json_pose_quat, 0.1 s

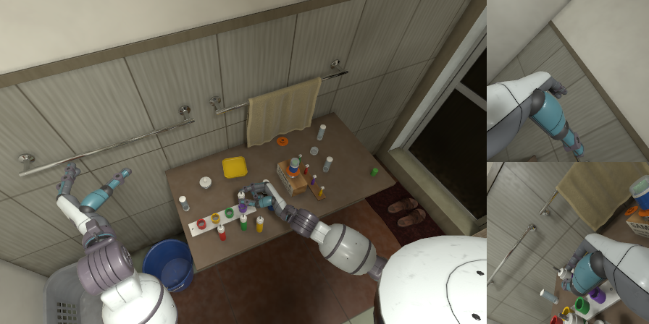R 650 22 139, 43 88 -17, 90 -44 0, 8, tips 19 38 153, 23 77 156, 9 56 78. L 680 406 525, 85 -52 -10, -52 -86 3, 119, tips 21 13 152, 30 -130 154, 6 -130 154. Base. Camera 176 224 1106, 53 -23 -82, -42 -91 -2
{"right": {"position": [0.650, 0.022, 0.139], "rotation": [0.342, -0.650, -0.403, -0.546], "gripper": 0.008, "thumb": [0.019, 0.038, 0.153], "index": [0.023, 0.077, 0.156], "middle": [0.009, 0.056, 0.078]}, "left": {"position": [0.680, 0.406, 0.525], "rotation": [0.192, 0.718, -0.188, 0.643], "gripper": 0.119, "thumb": [0.021, 0.013, 0.152], "index": [0.030, -0.130, 0.154], "middle": [0.006, -0.130, 0.154]}, "base": [0.000, 0.000, 0.000]}

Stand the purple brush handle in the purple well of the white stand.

{"right": {"position": [0.652, 0.018, 0.139], "rotation": [0.355, -0.648, -0.392, -0.548], "gripper": 0.000, "thumb": [0.023, 0.062, 0.146], "index": [0.027, 0.053, 0.148]}, "left": {"position": [0.681, 0.406, 0.525]}}
